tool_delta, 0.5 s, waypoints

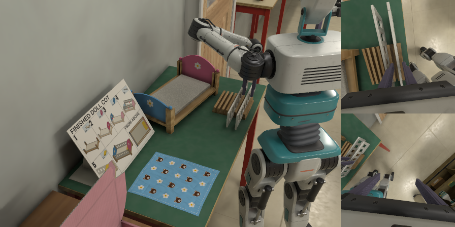R 767 737 1668, 0 100 0, 98 0 18, 128. L 394 1005 1595, 0 100 0, 91 0 -41, 30. Base. Camera 1103, 0 58 82, 100 0 0

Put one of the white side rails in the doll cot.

R500500500 L499500539500500498470 B500500500
